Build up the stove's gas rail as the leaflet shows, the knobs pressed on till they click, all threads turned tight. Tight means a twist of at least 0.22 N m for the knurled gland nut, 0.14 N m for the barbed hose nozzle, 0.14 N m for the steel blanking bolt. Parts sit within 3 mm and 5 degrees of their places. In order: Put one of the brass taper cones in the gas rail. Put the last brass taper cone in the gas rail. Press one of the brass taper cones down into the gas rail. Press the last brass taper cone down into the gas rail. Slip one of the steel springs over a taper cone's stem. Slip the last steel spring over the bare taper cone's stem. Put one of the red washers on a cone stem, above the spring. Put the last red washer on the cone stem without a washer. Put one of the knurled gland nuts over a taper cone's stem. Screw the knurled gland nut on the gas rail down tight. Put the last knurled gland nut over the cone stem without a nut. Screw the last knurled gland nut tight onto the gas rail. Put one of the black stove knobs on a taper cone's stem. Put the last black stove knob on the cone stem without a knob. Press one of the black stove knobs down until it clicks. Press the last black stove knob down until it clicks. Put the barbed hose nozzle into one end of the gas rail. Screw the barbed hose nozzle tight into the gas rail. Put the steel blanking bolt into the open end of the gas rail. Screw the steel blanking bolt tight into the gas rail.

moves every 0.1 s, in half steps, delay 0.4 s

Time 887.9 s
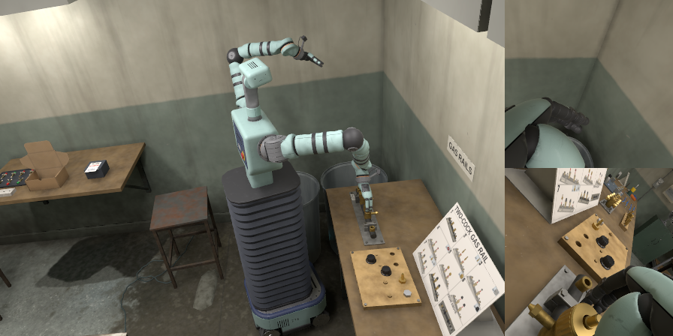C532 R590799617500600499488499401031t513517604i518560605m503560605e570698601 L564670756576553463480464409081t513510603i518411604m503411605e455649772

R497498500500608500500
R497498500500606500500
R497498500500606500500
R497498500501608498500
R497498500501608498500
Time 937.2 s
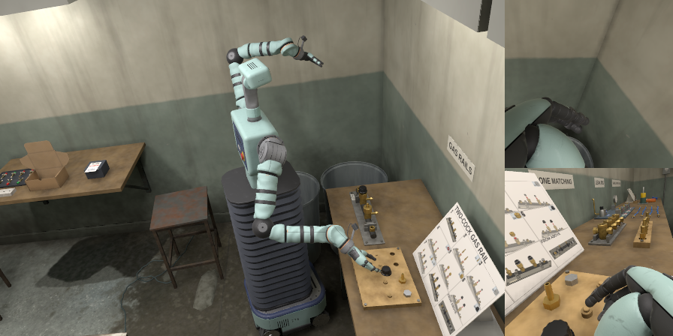C532 R578808536578563502503500400032t513508605i513570605m505536563e471768568 L564670756576553463480464409081t513510603i518411604m503411605e455650772

R526518503
R529522503
R529520503
R527516501
R520512501e524502499
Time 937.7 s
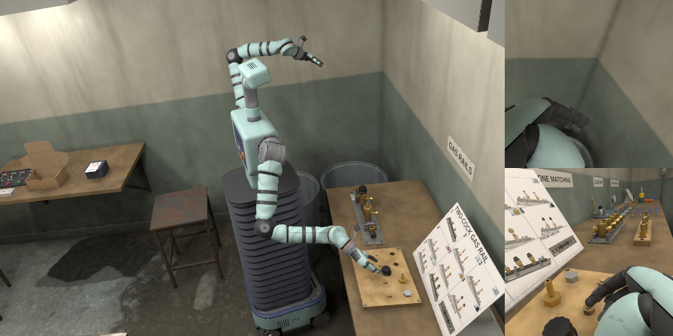C532 R580810536577563501501500400032t513508605i513570605m505536563e473770569 L563670756576553463480464409081t513510603i518411604m503411605e455650772

R509506502
hold
hold
hold
hold
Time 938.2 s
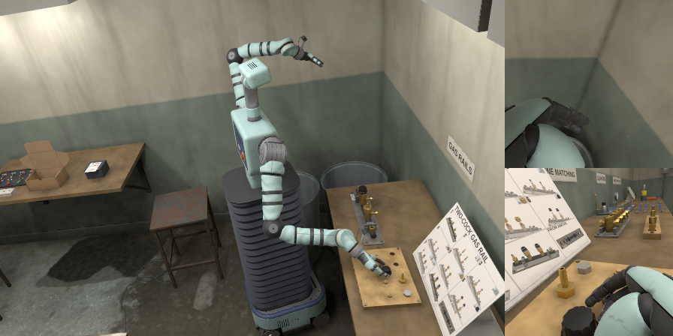C532 R587815536577563501501500400032t513508605i513570605m505536563e481773571 L564670756576553463480464409081t513510603i518411604m503411605e455649772

hold
Rt500505500i500495500
hold
Rt500505500i500495500
Rt500504500i500495500
Rt500504500i500495500
Rt500504500i500495500
Rt500504500i500495500
